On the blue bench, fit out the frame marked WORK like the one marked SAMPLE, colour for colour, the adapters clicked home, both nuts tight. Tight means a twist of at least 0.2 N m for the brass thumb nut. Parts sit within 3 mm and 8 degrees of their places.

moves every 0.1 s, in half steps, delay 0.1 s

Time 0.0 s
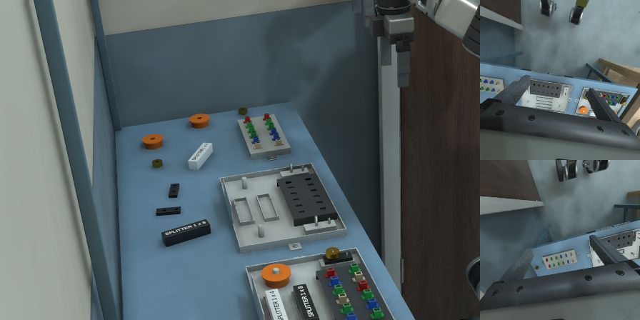C527 R558649703500600500510500401110e615590748 L563652621500600500510500401110e593612557

hold
B504500505
B516500519
B531501537
L494504496 B545502552
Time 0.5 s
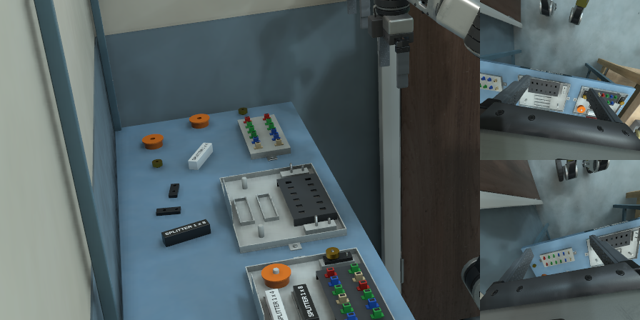C527 R553649700499600500514500401110e610590747 L561652617500600500514500401110e592612555

R493502495 B553503562
L498500496 B556503566
B554503564
B546503555
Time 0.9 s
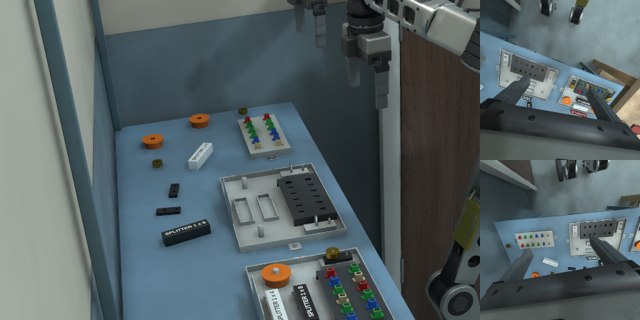C527 R522649674500600500531500405110e573590733 L545652594500600500532500405110e588612540

B534502540
B518501522
R505498506 L505498504 B509500503
L504498507 B514500485
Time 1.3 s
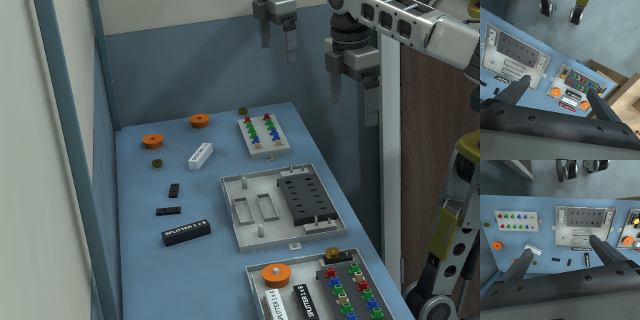C527 R507649657500600500541500409110e547590718 L538652580500600500541500409110e587612529

B529499469
R493504499 B544498457
B554497449
B558497445
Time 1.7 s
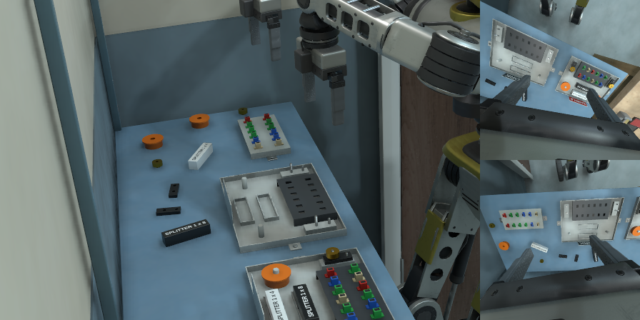C527 R498649664500600500532500405110e544590720 L521652585500600500532500405110e568612529

R501500502 L499500503 B556498448
B547498455
B534499467
B517499483
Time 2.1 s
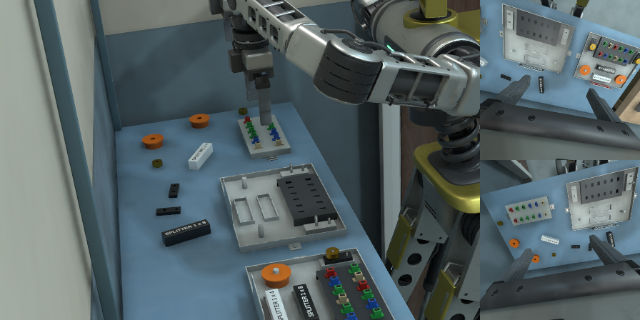C527 R482650675500600500518500402110e536590724 L493653593501600500518500402110e531612531

L506496499
hold
R502498499 L504498498
hold
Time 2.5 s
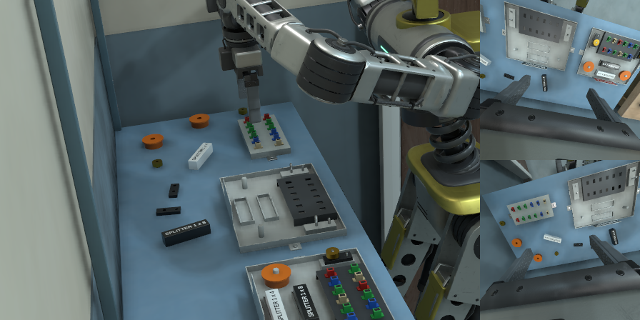C527 R482649677500600500516500401110e535590725 L491652594500600500516500401110e524612532

hold
hold
hold
hold
R499500507500502500500
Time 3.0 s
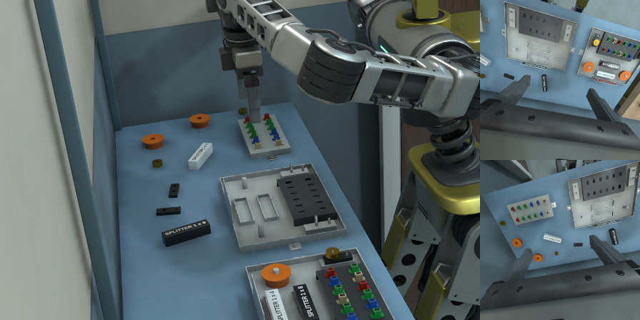C527 R481649676500600500516500401110e535590724 L491652594500600500516500401110e524612532

R501500515498506501500
R501500524499510503500
R501500533497514504500e521506519
R500502540496518502500e525510523
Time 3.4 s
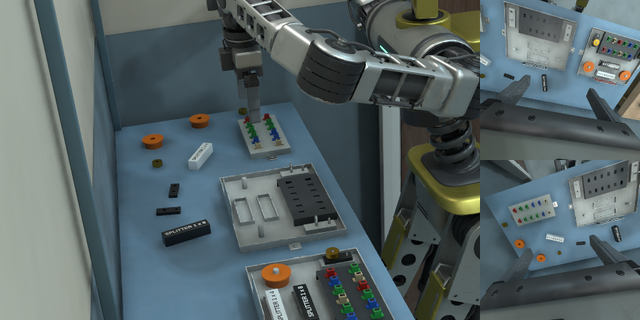C527 R481649680499600499511500401110e536591727 L491652594500600500516500401110e524612532

R502504548495520503500e530516527
R505508554495522503500e535522534
R508512556492524502500e537528537
R510518555489526501500e538536539
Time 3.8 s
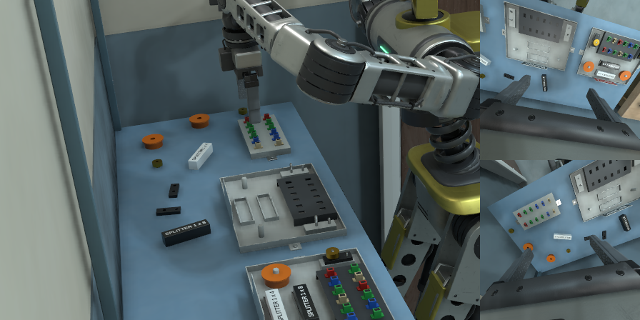C527 R482650691496600495496495400110e543595733 L491652594500600500516500401110e524612532

R514526554488528499500e538542539
R516534548486528498500e536550540
R516540539486526498500e532558540
R515548529483522497500e525566536
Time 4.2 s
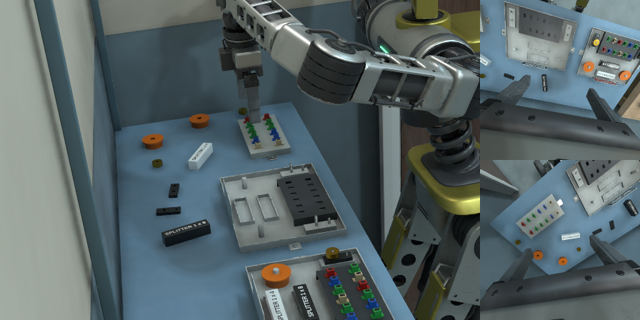C527 R485656702495599486476485404110e551604741 L491652594500600500516500401110e524612532

R514556515481520494500e518570531
R513560500480516492500e509576527
R511562481480512492500e500582522
R509562464482508491500e488582515
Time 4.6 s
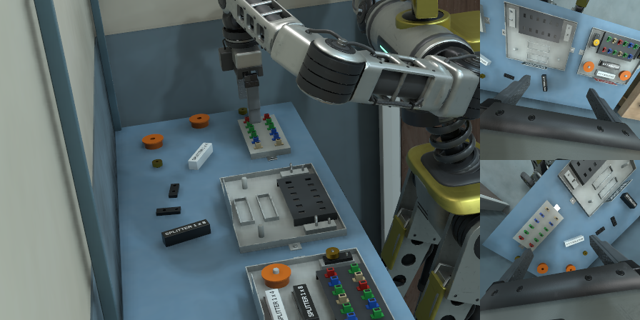C527 R488668703496596473462473411110e555619748 L491652594500600500516500401110e524612532

R505560448482504491500e475580508
R504556433484498490500e464576500
R502550420487492491500e450574494
R505544412489488492500e444566486
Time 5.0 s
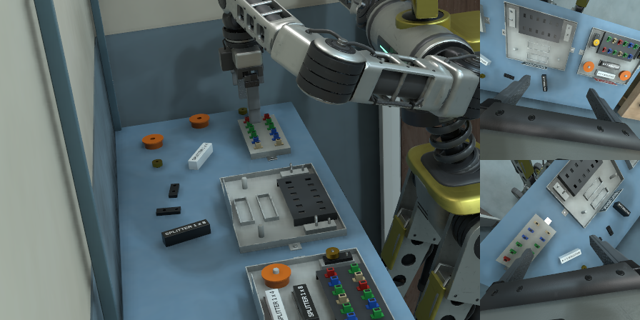C527 R489681691502592461459465416110e550636750 L491652594500600500516500401110e524612532

R506534405492484493500e437554478
R507526404495482496500e431542470
R512520404501480497500e429528467
R514516410504478500500e425516459
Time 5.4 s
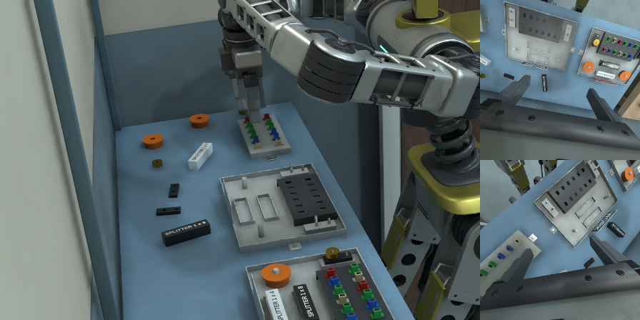C527 R490688671511590457468463413110e537648745 L491652594500600500516500401110e524612532

R515512416508476503500e426502457
R518510426512476505500e430490455
R518508435514478506500e433482453
R519508445515480508500e441474454
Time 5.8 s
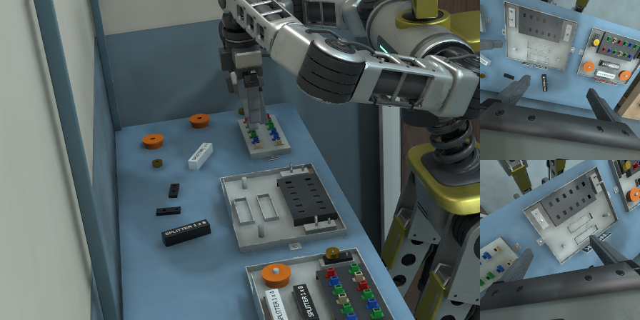C527 R494690654516593467484469406110e521649736 L491652594500600500517500401110e524612532

R518508455516480510500e449468457
R514506466517482511500e456466457
R512506476517484511500e462462461
R510508484517486511500e468464460
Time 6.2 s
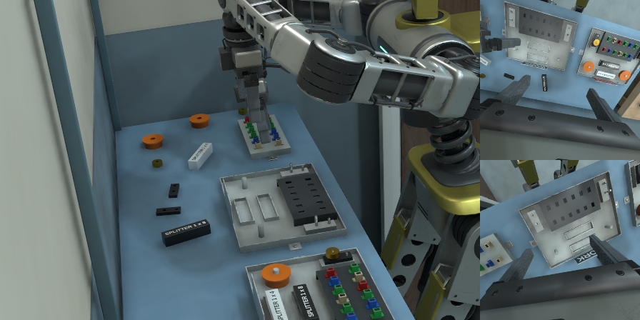C527 R497692645513597481500481402110e510643727 L491652594500600500516500401110e524612532

R505506488517490511500e474466466
R503504492515492512500e478470471
R501504497513492509500e484470472
R500502500511494508500
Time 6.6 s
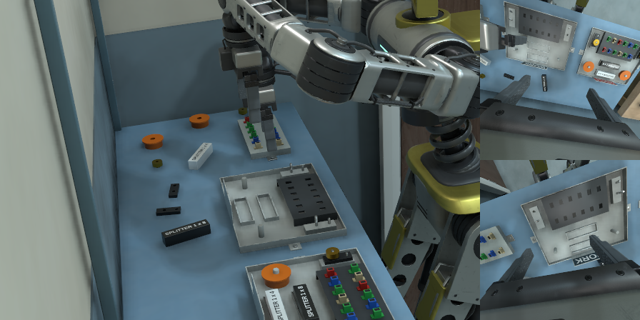C527 R498693643505600493508493401110e504636719 L491652594500600500516500401110e524612532

R500502500508496507500e493480486
R500500500506496504500
hold
R498500501500500500500
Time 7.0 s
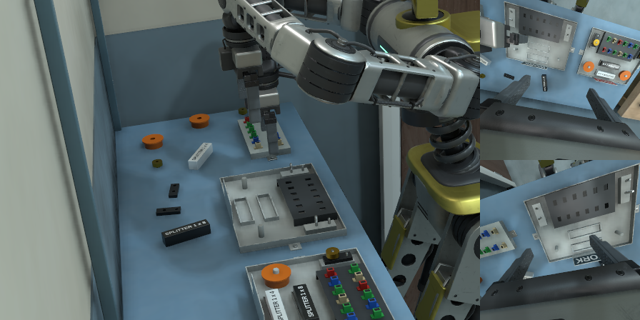C527 R498693643502600500512499401110e502631715 L491652594500600500516500401110e524612532

hold
hold
hold
R497504520500514500500
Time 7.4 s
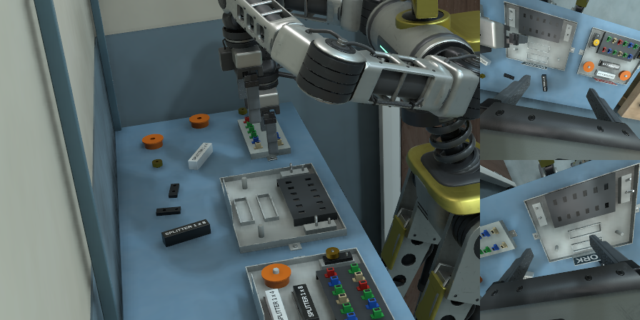C527 R498693643501600499512499401110e502631715 L491652594500600500516500401110e524612532

R494508546500532500460
R488516578500554500460
R485520602501570502460
R481524617501580502460
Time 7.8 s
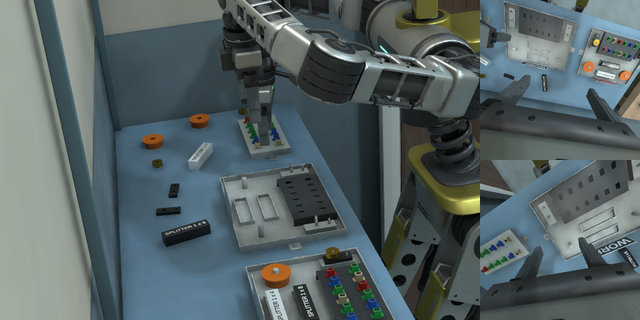C527 R496696655501600499483499402070e508633724 L491652594500600500516500401110e524612532

R482526624502586499460
R481526626502590499487
R480526624503594501500
R484526614503596501500
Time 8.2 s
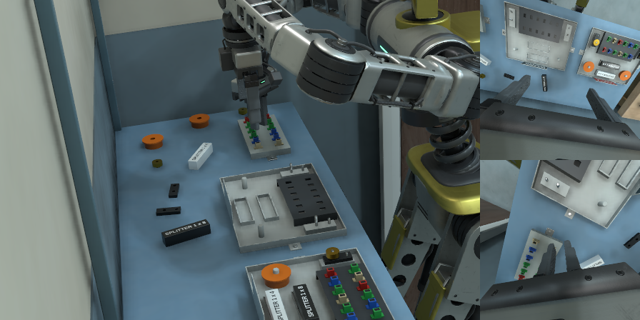C527 R492701681500600499427500432018e527638741 L491652594500600500516500401110e524612532

R485526602502592499500
R485532593500566500500
R485540582501534502500
R492544551503512501500
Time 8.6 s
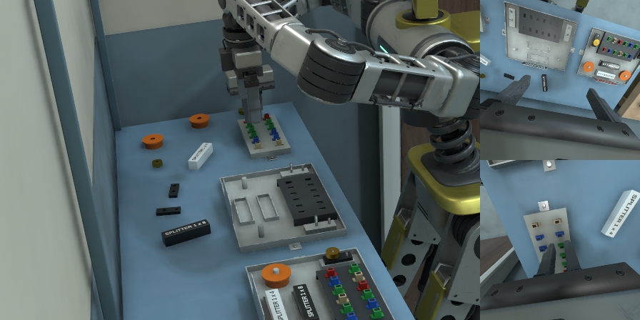C527 R489708703500600499402500482018e542640748 L491652594500600500516500401110e524612532

R497542517
R498528501
R499514498
hold
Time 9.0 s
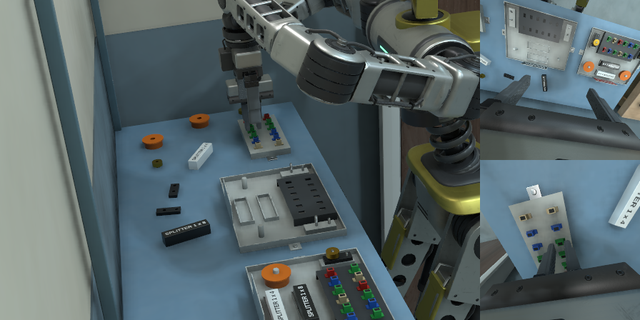C527 R488715707500600500401500484018e544641749 L491652594500600500517500401110e524612532

hold
hold
R499508498
R499518498
R499524498
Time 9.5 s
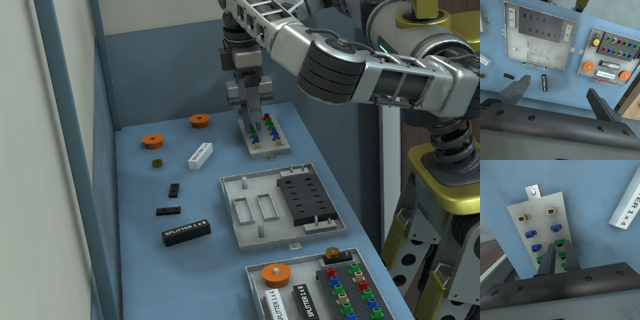C527 R488716707500600501401500484018e543641748 L491652594500600500516500401110e524612532

R500522500
R500516500
R500510500498500501490
hold
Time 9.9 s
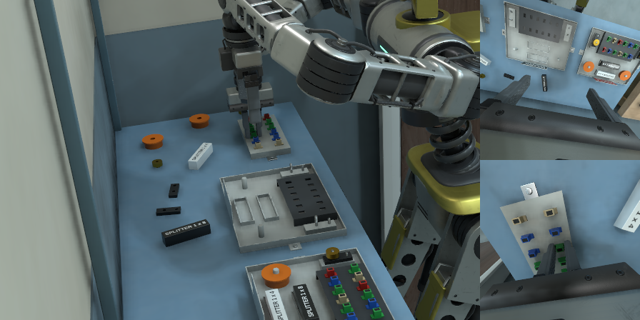C527 R488720707500600500401500484018e542642748 L491652594500600500516500401110e524612532

hold
hold
R498502501500500500496
R498484501
R501464497
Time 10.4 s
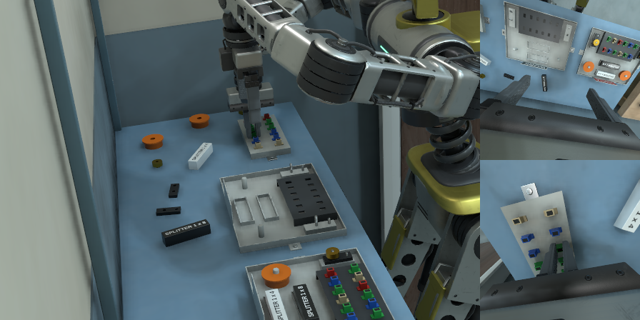C527 R488720707500600500401500484012e542642748 L491652594500600500516500401110e524612532

R507448483
R517446467
R529456438
R542468411e468490490 Le500500500
